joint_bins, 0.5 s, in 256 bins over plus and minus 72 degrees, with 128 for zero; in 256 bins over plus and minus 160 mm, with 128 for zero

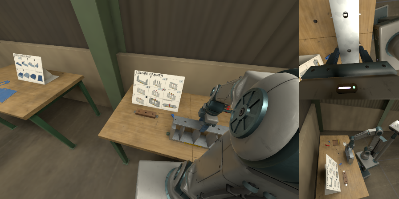R joints 36 -7 9 135 2 53 75, 320 -126 190, -1 1 -100, -97 22 1, 58. Torso joints 464. Base. Camera 6 153 680, 72 3 -69, 4 -100 0

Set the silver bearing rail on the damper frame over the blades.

128 132 128 132 127 121 129 111 128 128 128 128
